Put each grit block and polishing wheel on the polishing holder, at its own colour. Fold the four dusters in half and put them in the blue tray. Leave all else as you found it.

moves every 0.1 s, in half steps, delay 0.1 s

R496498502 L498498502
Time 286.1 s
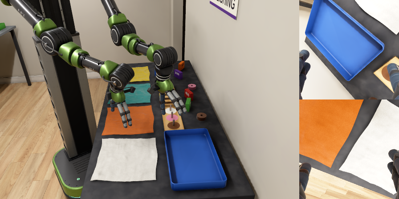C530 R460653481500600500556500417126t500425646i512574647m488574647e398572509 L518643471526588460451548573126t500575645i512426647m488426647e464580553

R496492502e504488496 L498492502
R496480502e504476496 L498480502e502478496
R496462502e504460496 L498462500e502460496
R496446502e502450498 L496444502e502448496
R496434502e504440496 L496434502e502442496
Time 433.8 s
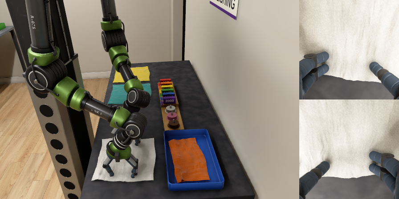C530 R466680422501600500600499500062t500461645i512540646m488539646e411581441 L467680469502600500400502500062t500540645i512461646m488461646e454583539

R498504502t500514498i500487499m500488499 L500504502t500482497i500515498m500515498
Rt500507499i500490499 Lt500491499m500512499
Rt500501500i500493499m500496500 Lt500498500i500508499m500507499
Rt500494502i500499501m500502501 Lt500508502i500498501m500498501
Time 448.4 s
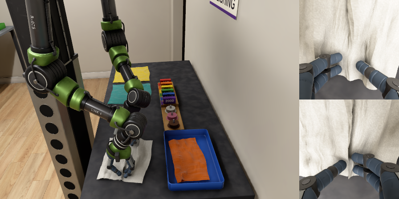C530 R467679422502600500600498500009t500487645i512513646m488513646e411581441 L468679469502600500400502500023t500520645i512480646m488481646e454583539

Lm500498501
hold
Rt500497501
hold
Lm500497501
hold
hold
Rt500497501 Lt500504502
Rt500497502
Lm500496501
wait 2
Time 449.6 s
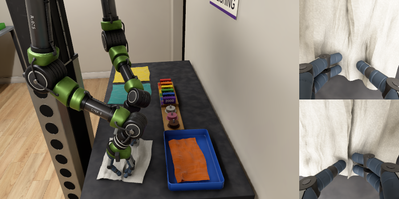C530 R467679422502600500600498500010t500486646i512513646m488513646e411581441 L467679469502600500400502500024t500521646i512480647m488480647e454583539

hold
Lt500505501
hold
hold
Rt500496501
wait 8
Rt500496500 Lt500505501
hold
hold
hold
R498500500t500503499i500498499m500498499
Rt500508497i500494498m500494498
Rt500513495i500491497m500491497
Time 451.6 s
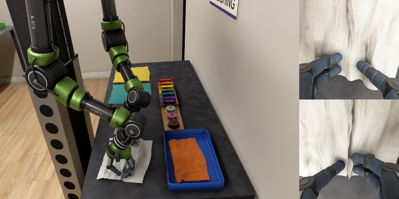C530 R466679422501600500600499500008t500487644i512512646m488511646e410581441 L467679469502600500400502500024t500521645i512480647m488480646e454583539

Ri500492497m500492497
Rt500506498i500495498
Rt500501500i500499500m500498500
Rt500499501i500501501m500500501
Rt500498502i500502502m500501501
Rt500497502i500502501
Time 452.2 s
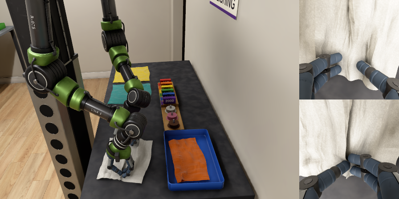C530 R466679422502600500600498500000t500493643i512507645m488508645e411581441 L467679469502600500400502500024t500521645i512480647m488480646e454583539

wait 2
Rt500498501i500501501m500501501
hold
Rt500501500i500499500m500499500
Rt500503499i500497499m500498499
Rt500502499i500498499
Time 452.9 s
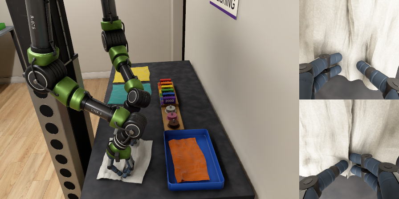C530 R466679422502600500600498500001t500490644i512509646m488509646e411581441 L467679469502600500400502500024t500521645i512480647m488480646e454583539

Rt500501500i500499500m500499500
Rt500499500
Rt500499501i500501501m500501501
Rt500499501
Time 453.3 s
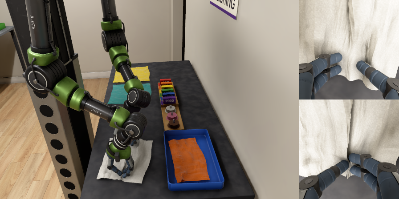C530 R466679422502600500600498500000t500491644i512508646m488508646e411581441 L467679469502600500400502500024t500521645i512480647m488480646e454583539

Rt500499501
hold
hold
hold
Lm500496502
hold
hold
Lt500505501
hold
Lt500504501m500496501
hold
Lt500503501
hold
hold
Lt500502501
hold
hold
Lt500502501
hold
hold
Lt500501501
hold
hold
Lt500501500
hold
Lm500498500
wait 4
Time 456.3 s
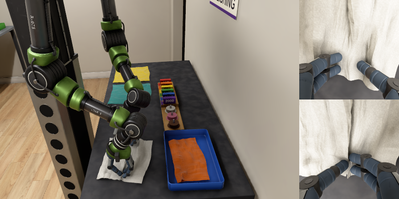C530 R466679422502600500600498500001t500491645i512509646m488508646e410581441 L467679469502600500400502500025t500522645i512480647m488480647e454583539

hold
hold
Lm500499501
hold
hold
Lt500500501
hold
Lm500499501
hold
Lt500500499
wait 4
Rt500504499i500497499m500497499
Rt500513494i500489495m500490495
Rt500522488i500482491m500482491
Rt500525484i500480489m500479489
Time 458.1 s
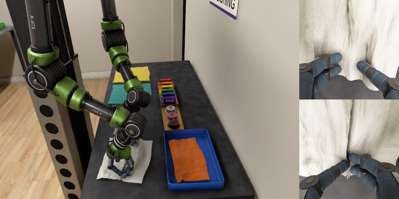C530 R466679422502600500600498500000t500493644i512506645m488507646e410581441 L467679469502600500400502500024t500522645i512480647m488480647e454583539

Lt500499501m500499501
hold
Rt500523486i500482491
hold
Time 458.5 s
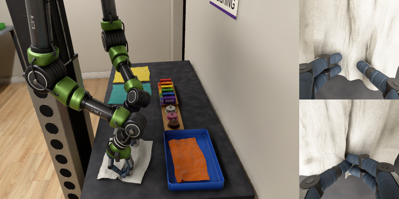C530 R466679422502600500600498500000t500494643i512505645m488506645e410581441 L467679469502600500400502500024t500521646i512480647m488480647e454583539

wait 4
Lm500500499
hold
hold
Lt500501500
hold
hold
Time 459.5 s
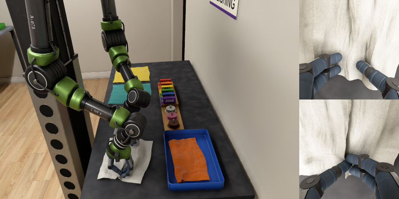C530 R466679422502600500600498500000t500494643i512504645m488506645e410581441 L467679469502600500400502500024t500521645i512480647m488480646e454583538

Lt500501500m500501501
hold
hold
hold
hold
hold
hold
hold
hold
hold
hold
Lm500499500
hold
hold
hold
hold
Lt500500501m500500501
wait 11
Lt500501500
hold
hold
hold
Lm500499500
hold
hold
hold
L500502504
L500500504t500496500i500504500m500504500
Lt500495500i500505500m500505500
hold
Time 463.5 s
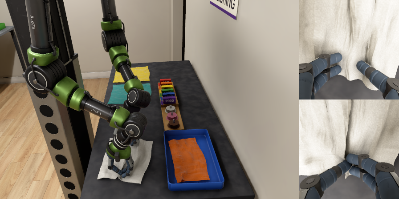C530 R466679422502600500600498500000t500494643i512504645m488506645e410581441 L467679469502600500400502500022t500520646i512481647m488481647e454583539

Lt500499500i500501500m500501500
L498500502t500489496i500509497m500509497
Lt500480490i500516493m500517493
Lt500474486i500520491m500521491
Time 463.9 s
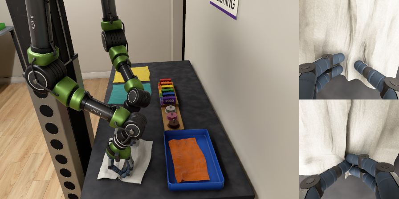C530 R466679422501600500600499500000t500494643i512504645m488506645e410581441 L467679469502600500400502500009t500513644i512487645m488486646e454583539

Lt500480488i500517492m500518492
Lt500483491i500515494
Lm500514494
hold
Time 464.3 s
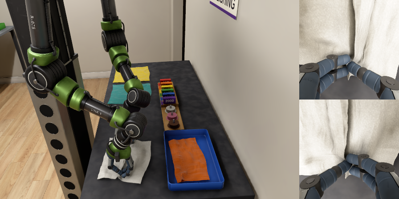C530 R466679422502600500600498500000t500494643i512504645m488506645e410581441 L467679469502600500400502500000t500505640i512493643m488493643e454583539

Li500515493
Lt500483490m500515493
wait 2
R500492500500500498500 L500492502500500498500
R500484502 L500482502500500496500
R500476502500500496500 L500474500
R500474502500500494500 L500472500500500496500
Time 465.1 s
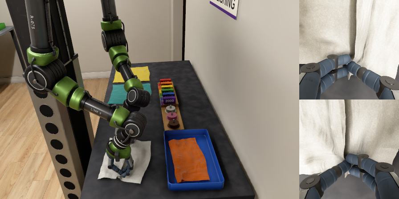C530 R467678422502600500600498500000t500495643i512504645m488506645e410581441 L468678469503600500400503500000t500505641i512494644m488493643e453583540

R500472502498500494500 L500472500500500494500
R500472502498500494500 L500474500500500494500
R500476502 L498478502
R500482502500500496500 L500482500500500496500
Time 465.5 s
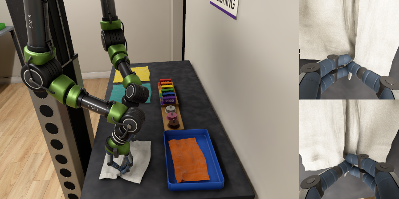C530 R467673423505600500600495500000t500496643i512504645m488506645e406580442 L468673469506600500400506500000t500505641i512494644m488493643e452583542

R500488500 L500488500
hold
hold
hold
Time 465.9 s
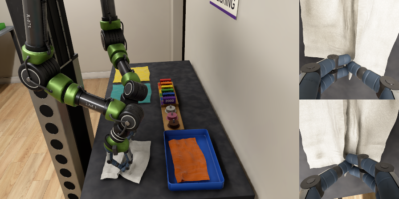C530 R467671423507600500600493500000t500496643i512504645m488506645e405579443 L468671469507600500400507500000t500505641i512494644m488493643e452583543

R500484502500500496500 L500484502498500496500
R502468502499500490500 L500468500499500490500
R504448502499500482500 L500448502499500482500
R506434502500498474500 L500434502500498476500
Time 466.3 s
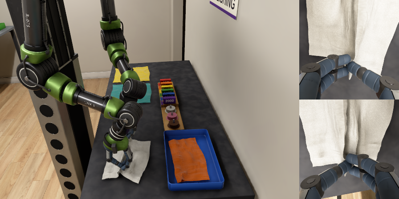C530 R468667423511599500599489500000t500496643i512504645m488506645e401578444 L468667469512599500401512500000t500505641i512494644m488494643e451583546

R508424503500498472500 L502424502500498472500
R510420501500498470500 L504420500500498470500
R516420501500498470500 L510420499500498470500
R520420499500498470500 L514420499500498472500
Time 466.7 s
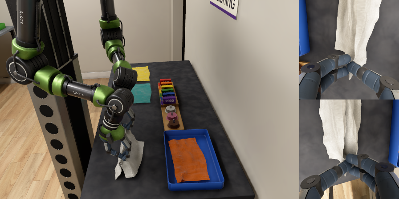C530 R469654423528596501596472501000t500495643i512503645m488506645e392574448 L469654469528596500404528499000t500505641i512494644m488494643e449583551

R528422500500498472500 L522422498500498472500
R536424499500498472500 L530424498500498472500
R546432497500498476500 L544432497502496474500
R558442496500498478500 L554442498502496478500
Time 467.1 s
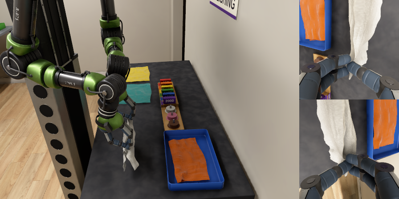C530 R475642423542591501591458502000t500495643i512503645m488505645e388572451 L474642468543591500410543498000t500505641i512494643m488494643e449583553

R568454497501498484500 L566454497501498484500
R579466496501498488500 L575466495501498488500
R583476496501498492500 L581476496501498492500
R586484496500498494500 L583484494500498494500
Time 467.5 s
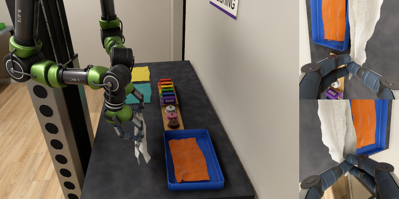C530 R488635422549587502587451503000t500495643i512503645m488505645e394575448 L486635467549587501413549497000t500505641i512494643m488494643e450583550

R586488496 L585490496
R586492496 L585492496
R586494498 L585494496
R586496498 L584496498
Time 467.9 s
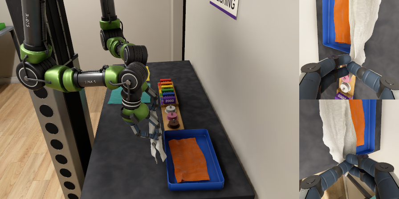C530 R502634421551586502586449503000t500495643i512503645m488505645e406580442 L501634466550586502414550497000t500505641i512494643m488494643e451583544

R586496498500498500500 L584496498
R586498496 L584498498500498500500
R586498498 L584500498
R584500498 L584500498
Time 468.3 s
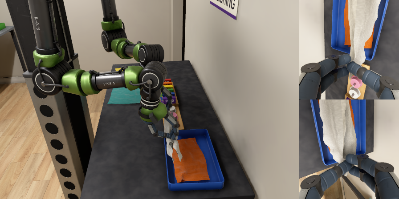C530 R517634420550586502586449504000t500495643i512503645m488505645e420583438 L515633466550587502414550496000t500505641i512494643m488494643e456583538

R584500498500500502500 L584502500500500500500
R584502500 L584502500500500502500
R586502500500500502500 L584504500
R586506500500500502500 L586506498500500502500
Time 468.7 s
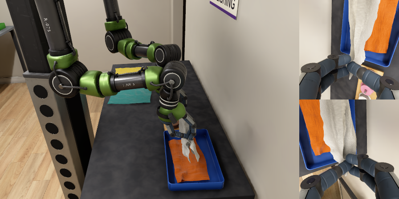C530 R532634420549587502587450504000t500495643i512503645m488505645e435583435 L529634465549587502413549496000t500505641i512494643m488494643e462581531

R584508500500500504500 L584510500500500502500
R582512500 L584512500500500504500
R574516501500500504500 L574516503500500504500
R562518503500500504500 L564518503500500504500
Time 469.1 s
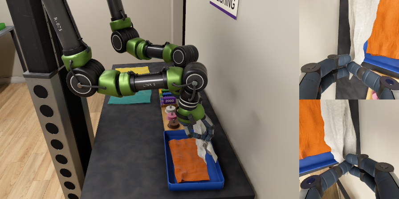C530 R544636420548588502588452504000t500496643i512503645m488505645e446582433 L542636465547588502412547496000t500505641i512494643m488494643e469580527

R548518503500500504500 L546520503500500504500
R534514502 L532516502
R518508503500500502500 L518510503
R506504502
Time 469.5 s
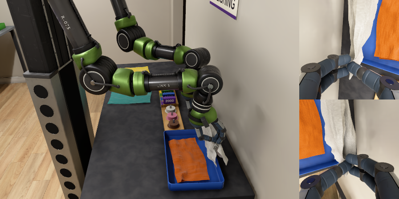C530 R553639420546589502589454504000t500496643i512503645m488505645e457579432 L551639465545589502411545496000t500505641i512494643m488494643e476577522

hold
hold
hold
hold
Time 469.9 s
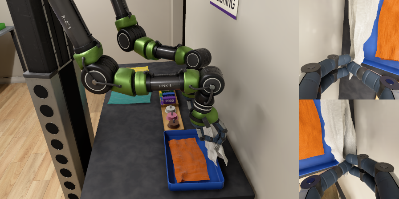C530 R553640420545589502589455504000t500496643i512503645m488505645e458579432 L551640465545589502411546496000t500505641i512494643m488494643e476577522

hold
hold
R496506502 L496506502500500502500
R494516502498500502500 L494514502
R492528499498500504500 L494528502500500504500
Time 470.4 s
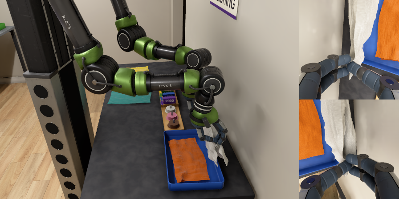C530 R553640420545589502589455504000t500496643i512503645m488505645e458579432 L551640465545589502411545496000t500505641i512494643m488494643e476577522

R494536500498500504500 L492536501500500504500
R494540500500500504500 L492542501500500504500
R492544501500500504500 L492544501500500504500
R492544501500500504500 L494544500500500504500
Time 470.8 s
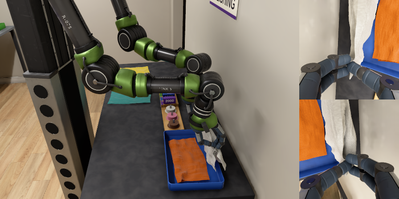C530 R552646420543590502590457504000t500496643i512503645m488505645e459578432 L550646465543590502410543496000t500505641i512494643m488494643e477576521

R492544501500500504500 L492544501500500504500
R490542501500500504500 L488542501500500504500
R484542501500500504500 L484542501500500504500
R478540500500500504500 L480540501500500504500
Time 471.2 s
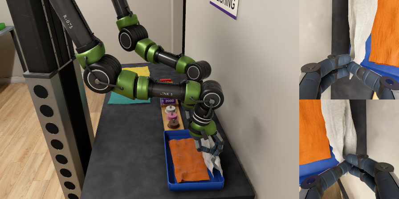C530 R551654420541591502591459504000t500496643i512503645m488505645e460578432 L549654465541591502409541496000t500505641i512494643m488494643e479576520

R474538498 L474538500500500504500
R470536500500500504500 L470536500
R468532500 L468534500498500504500
R466532500500500504500 L466532500
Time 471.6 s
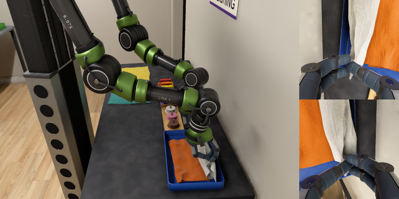C530 R547661419539592502592461504000t500496643i512503645m488505645e459578432 L545661465539592502408539496000t500505641i512494643m488494643e478576520

R464530499 L466530500500500504500
R464528499500500504500 L462528499
R462526499 L462526499500500504500
R460526499 L460526501
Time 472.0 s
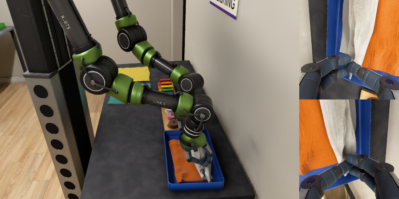C530 R541666419537593502593463504000t500496643i512503645m488505645e456579432 L539666465537593502407537496000t500505641i512494643m488494643e476576520

R458526499498500502500 L460526501
R460524499498500504500 L460524501500500502500
R460522499 L460522499
R464520499 L462520499500500504500
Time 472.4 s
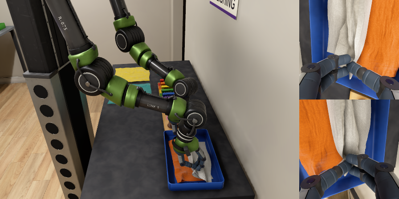C530 R535670419535594501593465505000t500496643i512503645m488505645e451580433 L533670464536593502407536495000t500505641i512494643m488494643e473577521

R468518500500500502500 L466518500
R474514500 L474514500
R480510499 L480510501
R488504499 L488506501
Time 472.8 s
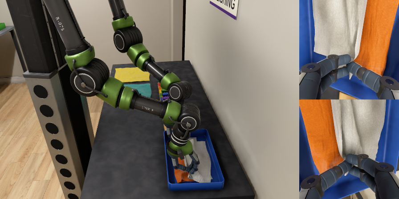C530 R530674419534594501594466505000t500496643i512503645m488505645e448581433 L527673464534594502406534495000t500505641i512494643m488494643e472578522

hold
hold
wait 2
R496498502t500521487m500481490 L498498502
Rt500512492i500492495m500489494 L496496502t500491495i500507496m500507496
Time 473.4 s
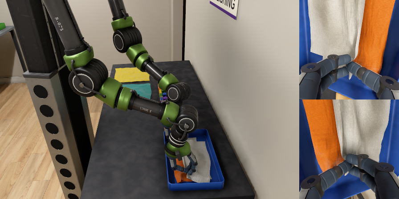C530 R529674418534594501594466505000t500496643i512503645m488505645e448581433 L526674464534594502406534495000t500505641i512494643m488494643e471578522

R494496502t500495500i500507500m500505500 Lt500506502i500493501m500494501
Rt500482503i500518502m500516502 L496496502t500518505i500484503m500485503
R496496502t500479503i500521502m500519502 L496496500t500520505i500483503m500483503
R496496502t500482503i500516502 L496494500
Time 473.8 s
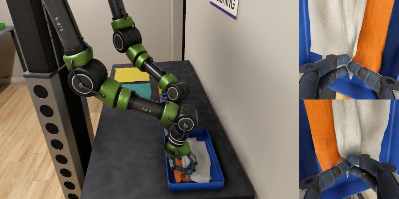C530 R528674418534594501594466505008t500487644i512512645m488513646e447581433 L526674464534594502406534495010t500514644i512486645m488486645e471578522

R496494502t500492501i500507501m500507500 L496494500t500507501i500494501m500494501
R494490502t500499500 L496492502t500502500
R494486502500500498500 L494488502500500498500
R494480500500500496500 L494482502500500496500
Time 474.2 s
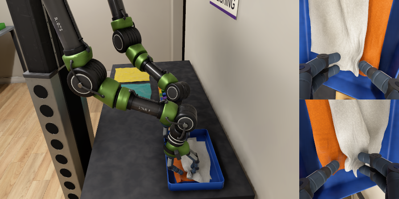C530 R528673419534594501594466505031t500475646i512523647m488523646e446582433 L526673464534594502406534495030t500525645i512477647m488477646e470578523

R496476500500500494500 L496476502500500494500
R498472500500500494500 L496472502500500494500
R498472502500500494500 L498470502500500494500
R500472502500500494500 L500472502500500494500
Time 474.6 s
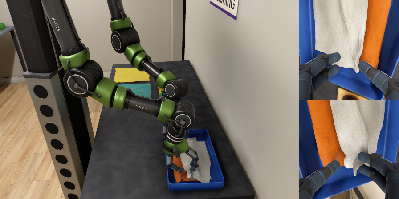C530 R527669418537593501593463505030t500476645i512523647m488523646e442582434 L525669464537593502407537495030t500524645i512477647m488477646e468580525

R502476502500500494500 L504476500500500494500
R504480502500500494500 L504480502500500494500
hold
hold
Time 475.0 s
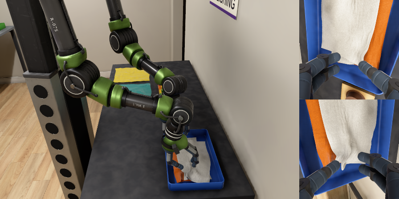C530 R528665419540592502592460504030t500476645i512523647m488523646e440582434 L526665464540592502408540496030t500525645i512477647m488477646e466580527

hold
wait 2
L514500501t500504500i500495500m500496500
L530500500500500498500t500513500i500487500m500487500
L552500500498500496500t500519500i500480500m500480500
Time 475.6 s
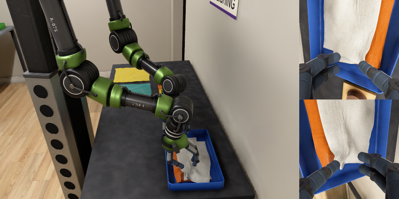C530 R528665419540591502591460504030t500476645i512523647m488523646e440582434 L527665464540591502409540496034t500526645i512475647m488476647e467580526

L566500501498500494500i500484500
L576500502500500494500m500490500
L580500502500500494500
R498498500 L580502500500500494500
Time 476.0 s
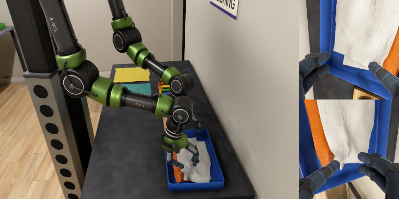C530 R528665419540591502591460504030t500476645i512523647m488523646e440582434 L538665464543590502410543495068t500543645i512458647m488458647e474577521

L580504502500500494500
L580508502500500494500
L578512504
L568518503500500496500
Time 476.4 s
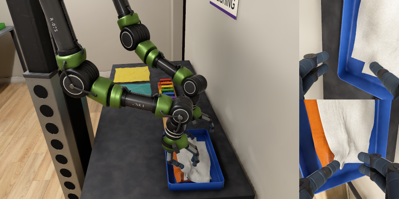C530 R528665418540591502591460504030t500476645i512523647m488523646e440582434 L552666464546589502411546496069t500544645i512458647m488458647e485572515

L554524502
L534528502
L516526503
hold
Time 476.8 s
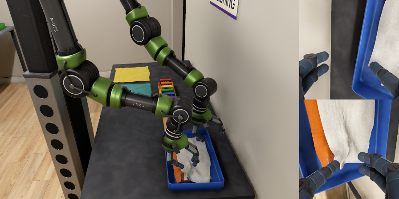C530 R528665418540591502591460504030t500476645i512523647m488523646e440582434 L561670464547588502412547496069t500544645i512458647m488458647e494565509

hold
hold
L498498502
hold
